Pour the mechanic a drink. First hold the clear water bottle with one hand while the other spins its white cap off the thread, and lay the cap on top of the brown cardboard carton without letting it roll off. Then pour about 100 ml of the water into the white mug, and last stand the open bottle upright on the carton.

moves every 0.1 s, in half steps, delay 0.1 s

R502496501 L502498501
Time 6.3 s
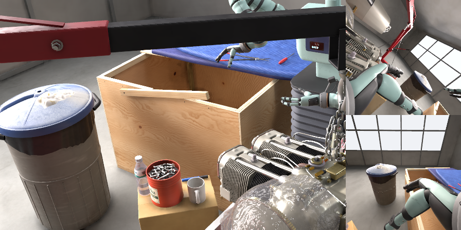C528 R536697724436571470454496589080t513490603i518589604m503590605e558620767 L597709648446502584583490554081t513510603i518411604m503411605e709732638

E508502
L502496501 E530508
E561517
E594526
E621533
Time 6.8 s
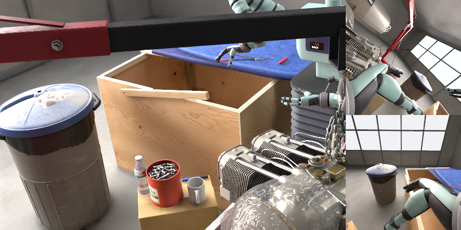C528 R536696724436571470454496589080t513490603i518589604m503590605e558620767 L597709648446502584583490554081t513510603i518411604m503411605e709732638

E639537
E646539
E641538
E625534
R502498501 E599527
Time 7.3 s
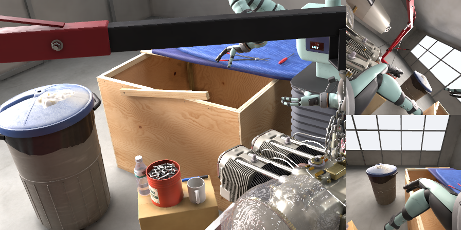C528 R536696724436571470454496589080t513490603i518589604m503590605e558620767 L597709648446502584583490554081t513510603i518411604m503411605e709732638

E565518
hold
hold
hold
hold
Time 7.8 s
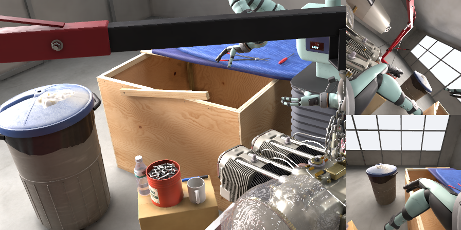C528 R536697724436571470454496589080t513490603i518589604m503590605e558620767 L597709648446502584583490554081t513510603i518411604m503411605e709732638

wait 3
E492496
E471488
E442475
E410462
E382450
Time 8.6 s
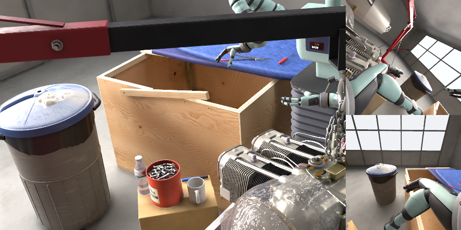C528 R536697724436571470454496589080t513490603i518589604m503590605e558620767 L597709648446502584583490554081t513510603i518411604m503411605e709732638

E361442
E350437
E349436
E358440
E376448
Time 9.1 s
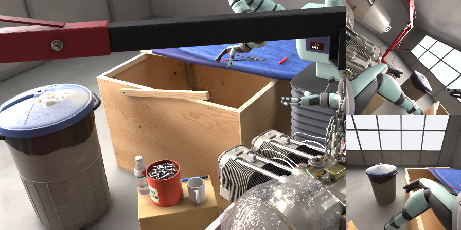C528 R536697724436571470454496589080t513490603i518589604m503590605e558620767 L597709648446502584583490554081t513510603i518411604m503411605e709732638

E404459
E438474
hold
hold
hold
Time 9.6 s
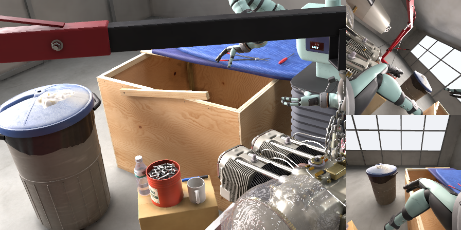C528 R536697724436571470454496589080t513490603i518589604m503590605e558620767 L597709648446502584583490554081t513510603i518411604m503411605e709732638

hold
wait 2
L502496501
L499488497498498499500
L496476494495496496500
L491456490492492493500
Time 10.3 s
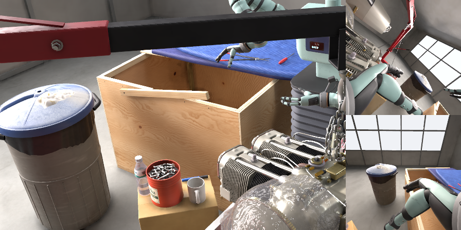C528 R536697724436571470454496589080t513490603i518589604m503590605e558620767 L597708648445502584583490555081t513510603i518411604m503411605e708732637

L484436486489488490500
L478418479484486486500e455456443
L475406474483484483500e440442436
L475402474481482482500e437426432
L474400473481480482500
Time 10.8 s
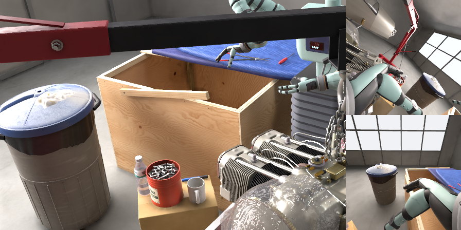C528 R536697724436571470454496589080t513490603i518589604m503590605e558620767 L592691642438519576575488565081t513510603i518411604m503411605e699721624

L473400475481480482500
L475400476481482482500
L475400476481482482500
L473400475481482482500
L473402475481482482500
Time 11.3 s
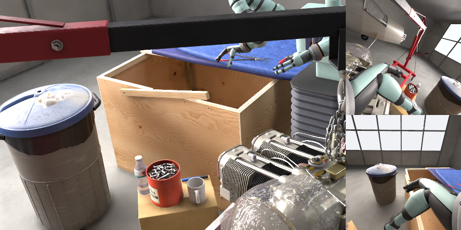C528 R536697724436571470454496589080t513490603i518589604m503590605e558620767 L582663634431545557559490580081t513510603i518411604m503411605e679685606

L473402475481482482500e446384497
L473402475481482482500e445388510
L474404478483482483500
L477414481484482486500
L481428482485486488500
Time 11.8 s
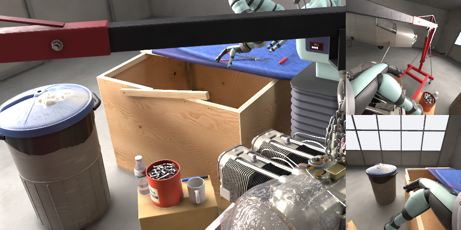C528 R536697724436571470454496589080t513490603i518589604m503590605e558620767 L575640626432563538545495589081t513510603i518411604m503411605e668659608

L487450489488492491500
L494470493493494495500
L499486497
hold
hold
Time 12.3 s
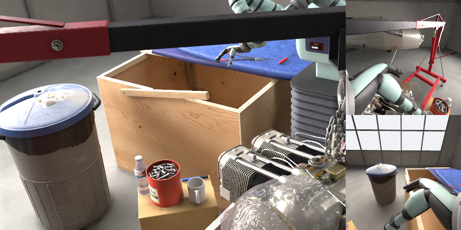C528 R536697724436571470454496589080t513490603i518589604m503590605e558620767 L571628623435571527538500593081t513510603i518411604m503411605e662646613

hold
hold
hold
L506496502
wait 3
R502496501
R498494499496502499500 L504496501
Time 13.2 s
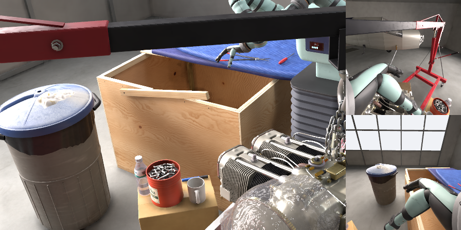C528 R536697724436571470454496589080t513490603i518589604m503590605e558620767 L572628623434571527538500593081t513510603i518411604m503411605e663646613

R492492499491506497500e498502516
R484488496484508492500e500502528
R475482493474512489500e501506543
R470478489468514484500e501514556
R466476483458514480500e500522564
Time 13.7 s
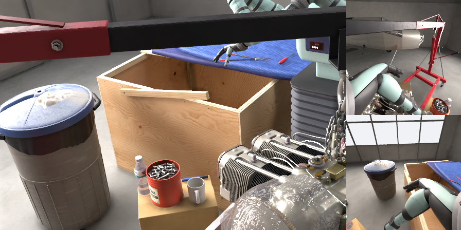C528 R531694723439571464462514591080t513490603i518589604m503590605e558622778 L572628623434570527538500593081t513510603i518411604m503411605e663646613

R460470477447514476500e499532572
R456462469436514472500e496546575
R453452459422512467500e494562574
R450440450411508465500e490580569
R449424441399504463500e482600555
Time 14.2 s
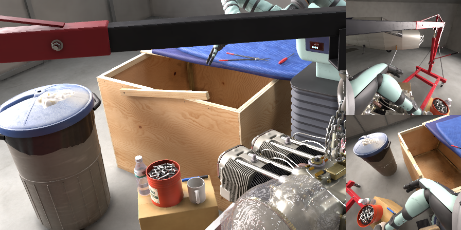C528 R520685714449557436481565574080t513490603i518589604m503590605e558632794 L572628623434570527538500593081t513510603i518411604m503411605e663646613

R445404435387502461500e476616538
R436386436377502459500e469628514
R430372442370502459500e461638484
R420366450363502454500e458648451
R410374454362504447500e456638411
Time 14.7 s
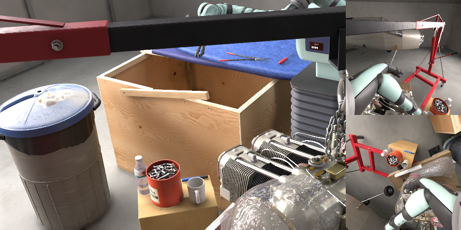C528 R500652695454476415522590463080t513490603i518589604m503590605e548670797 L572628623434571527538500593081t513510603i518411604m503411605e663646613

R404394454366506441500e461622375
R401422445372506432500e468602343
R402446424382508421500e479568313 L504496499500500500500
R405464404392510410500
R417466406397508396500e516494282
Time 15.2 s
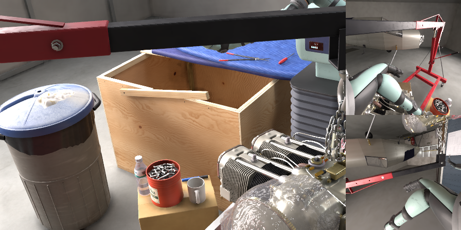C528 R473629683422444470542490410080t513490603i518589604m503590605e540690765 L571628623434571527538500593081t513510603i518411604m503411605e663646613

R431464445394498387500
R445470504395488398500
R456482556397488420500
R456506580403490433500
R457532576409490439500e530478441
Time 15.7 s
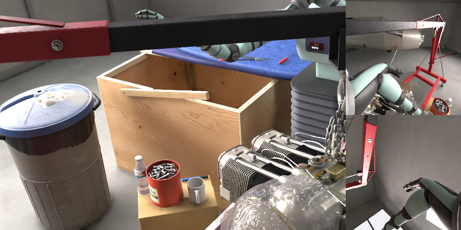C528 R452625676402516486488405471080t513490603i518589604m503590605e546683722 L572628623434571527538500593081t513510603i518411604m503411605e663645613

R462556557414490443500 L500498500
R472574535420492445500
R481584517427492448500e529484455
R490588503435492451500e528482459
R501590492441494453500e525486467
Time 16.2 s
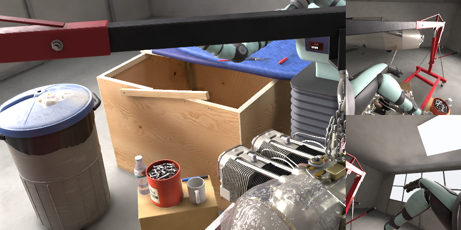C528 R443642686423539450440430537080t513490603i518589604m503590605e553679709 L571628623435571527538500593081t513510603i518411604m503411605e663645613

R508586484448494455500e523488472
R513580477457494461500e520488475
R516570474464494465500e518488479
R516558474470496470500
R517544476479496477500
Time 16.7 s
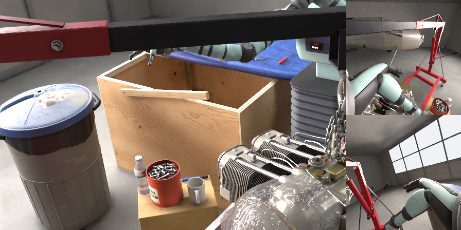C528 R446667678444535425417485554080t513490603i518589604m503590605e561677701 L572628623434571527538500593081t513510603i518411604m503411605e663645613

R515532482485496484500
R510518489491498488500
R508504496496500494500
R504498501
hold
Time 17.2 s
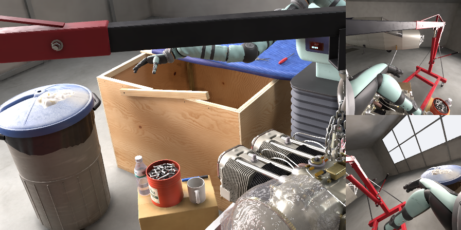C528 R448674674450532420415500553080t513490603i518589604m503590605e562677699 L572628623434571527538500593081t513510603i518411604m503411605e663645613

hold
hold
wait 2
R507492505
hold
hold
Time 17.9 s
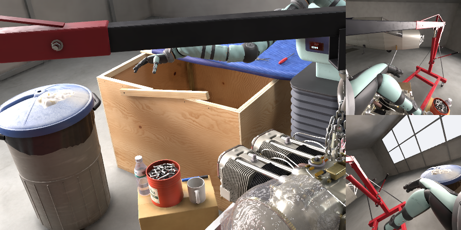C528 R448673674450533420415500553080t513490603i518589604m503590605e563677699 L572628623434571527538500593081t513510603i518411604m503411605e663645613

R504496501
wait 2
R504500501 L504502501
R502510501e496512499 L502510501e499510497
R502520501e495526496 L501520498e500516494
R503530499e494540493 L501530498e501524492
R501536498e495546492 L501536498e502528490
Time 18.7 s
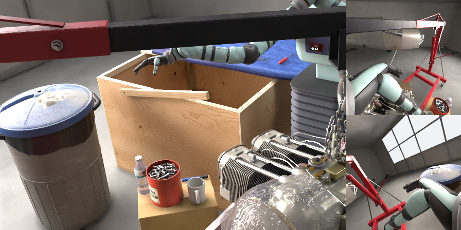C528 R448677674450533420415500553080t513490603i518589604m503590605e562682698 L571632623434571527538500593081t513510603i518411604m503411605e663649611

R502544501501500498500e493554489 L503544499501500498500e500536487
R502546501e493560489 L503546499e501540485
R502544501e494560487 L502544501e499540485
R504542501e495558485 L504542501e497540486
R504540501e495556485 L504540501e497540486
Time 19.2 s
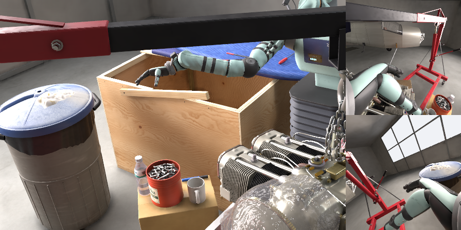C528 R448690673450534420415501553080t513490603i518589604m503590605e561695695 L571644622435571527537499593081t513510603i518411604m503411605e664657608

R502538501e492552486 L501538503e494538487
R502538501e492552486 L502538501e494540487
R502536501502500501500e492552486 L502536501e494538487
R502538501e492554486 L504538501e495538485
R504536501e493552485 L504538501e494540487
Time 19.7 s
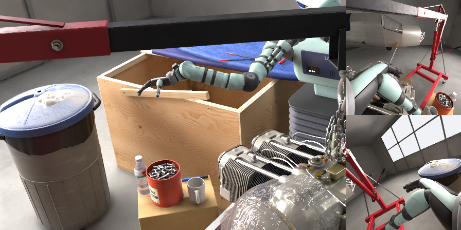C528 R448703673450534420415500553080t513490603i518589604m503590605e560713690 L571657622435571527537499593081t513510603i518411604m503411605e663669604

R504534501e491550484 L502536501e492538486
R502536501e491552484 L502536501e494538487
R502536501e489554483 L502536501e492538486
R502538501e489556483 L502538501e492540486
R502538501e489556483 L504538501e492540486
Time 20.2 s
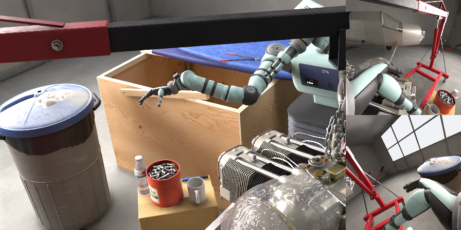C528 R448714673450534420415500553080t513490603i518589604m503590605e559724685 L570668622435571527537499593081t513510603i518411604m503411605e662677601

R504536501e489554483 L503536503502500501500e492540486
R503536503e489554483 L503536503e492538486
R502532501e487552483 L503534503e491538488
R502534501e485554482 L503534503e491540488
R503536503e485556482 L504536501e492540486
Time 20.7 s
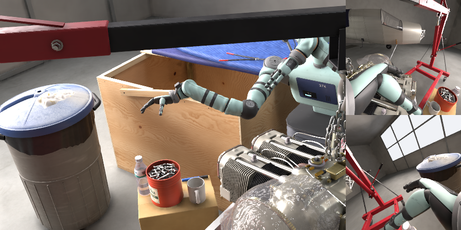C528 R448725673450534420415500553080t513490603i518589604m503590605e556739680 L571679622435571527537499593081t513510603i518411604m503411605e661686597

R503534503e485554482 L503536503e493538489
R504530501e485552482 L505532504e495536490
R505526504e483550481 L507528505e495534492
R505518504497500501500e482546480 L507520505497500501500e492532493
R503508503e484532486 L507512505e495522496
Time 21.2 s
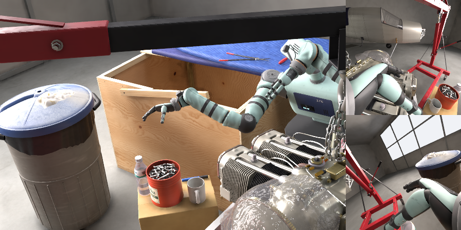C528 R448735674450534420415500553080t513490603i518589604m503590605e552755673 L571690622435571527537499593081t513510603i518411604m503411605e660697595

R503498503e491516495 L506500507e502506501
R505490504499500502500 Le504496501
L505496504
hold
L499504497
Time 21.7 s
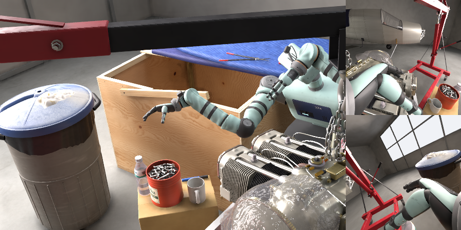C528 R449735674449532420415500553080t513490603i518589604m503590605e551757672 L572690624434571526537500593081t513510603i518411604m503411605e661696595

hold
R502498501m500499500
Ri498500500m500487500
Ri497500500m500460488
Ri496500500m501454471
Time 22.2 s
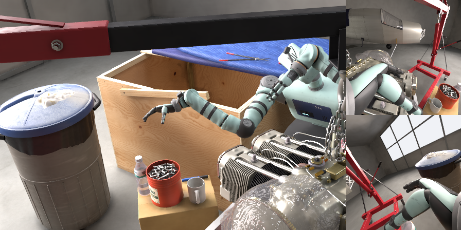C528 R449735674450533420415500553080t513490603i517589604m503586605e551757672 L572690623435571526537500593081t513510603i518411604m503411605e661696595

Ri497500500m502466461
Rm502485470
hold
hold
Rm500500498
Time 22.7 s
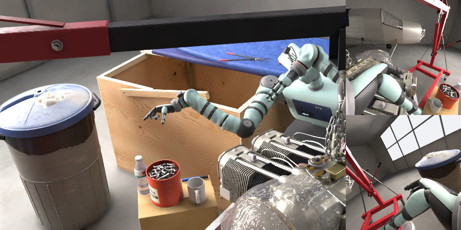C528 R449736674450533420415500553060t513489603i513589604m505537564e551757672 L572690623435571526537500593081t513510603i518411604m503411605e661696595

R499502502t500505501i500495501
R496510501t500511501i500489501
R487522500t500513501i500488501
R476536502t500512500i500491499
R465554502t500505500i500498500
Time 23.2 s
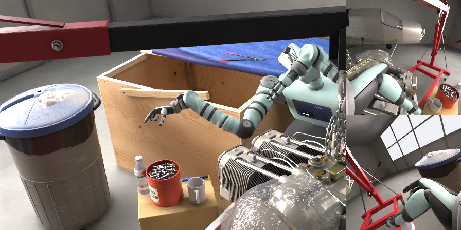C528 R447738674450533420415500553045t513499605i513577606m505537562e550758673 L572690623435571526537500593081t513510603i518411604m503411605e661696595

R457566501t501525498i501478498m500500498
R456572499t500503500i500496500m500499500
R460572500t501521496i501480496m500500499
R467570498500500500500t499492500i499508500m500500501
R474562497
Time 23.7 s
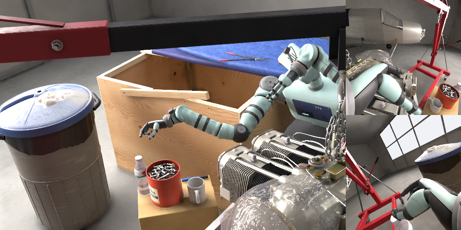C528 R434759673450533420415500553014t513520603i514558604m505537561e544770683 L572690623435571526537500593081t513510603i518411604m503411605e661696595

R481554495
R489542496
R494530498
R498518499
R501508498
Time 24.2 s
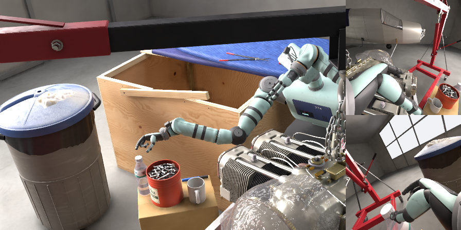C528 R430772671450533420415500553032t512509604i513570605m505537562e543776687 L572690623435571526537500593081t513510603i518411604m503411605e661696595

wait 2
R502496501
hold
R501496498
R500498494
R497504486
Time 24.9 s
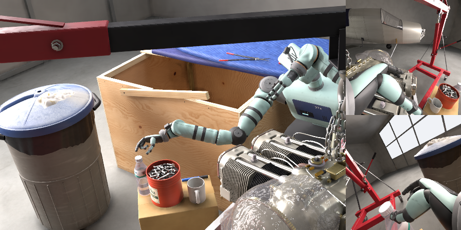C528 R429773671450533420415500553032t512509604i513570605m505537562e543775687 L572690623435571526537500593081t513510603i518411604m503411605e661696595

R494508476
R490508469
R487506465
R486504469t500506500i500495500
R487500476
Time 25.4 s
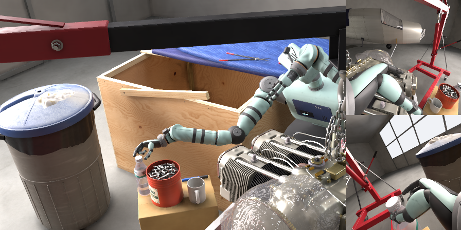C528 R426776663450533420415500553032t512509604i513570605m505537562e541773688 L572690623435571526537500593081t513510603i518411604m503411605e661696595

R493496485t500506500i500495500
R497494490t500504500i500495500
R499496496t500504500i500495500
Rt500504500i500495500
R502496501t500504500i500495500
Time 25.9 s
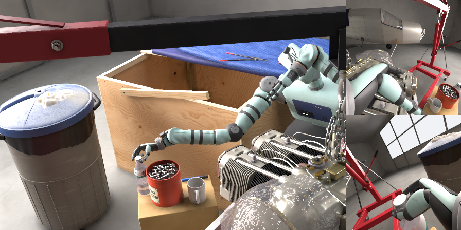C528 R424776659450533420415500553020t512516605i513562605m505537562e539771689 L572690623435571526537500593081t513510603i518411604m503411605e661696595

Rt500499500i500495500
Ri500495500
R503496499i500495500
Ri500495500
R501496498i500494500
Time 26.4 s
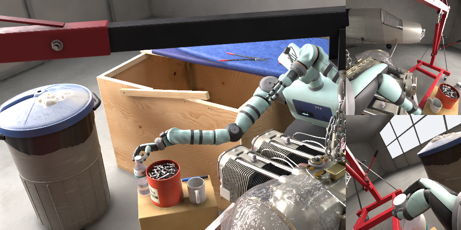C528 R424776659450533420415500553018t512515605i513555606m505537562e539771689 L572690623435571526537500593081t513510603i518411604m503411605e661696595

R501496498t501512498i502490497
R501496498t503533489i505473486m500500498
Rt506547477i509462473m500500497
R503494499t507548473i509462470
R503494499t507548472i509461470m500500498
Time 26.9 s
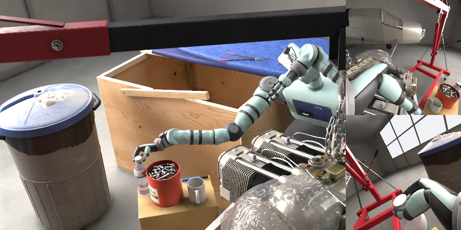C528 R423777658450533420415500553012t513519604i514549604m505538559e539770689 L572690623435571526537500593081t513510603i518411604m503411605e661696595

Rt506548471i509462469m500500498
Ri510461468m500500499
Rt504547471
Rt504547469i510461467m500498500
hold
